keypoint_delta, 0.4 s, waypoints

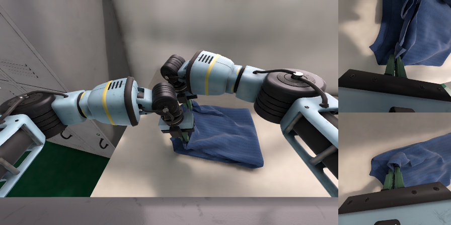R 90 455 385, 36 93 -4, 92 -36 -17, 4. L 59 455 231, 35 93 -9, 92 -36 -14, 5. Base. Head 0 52. Camera 1303, 0 79 62, 100 0 0

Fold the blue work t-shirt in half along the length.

R486519504506497497498500498 L485519504499501498508498497 B500500500
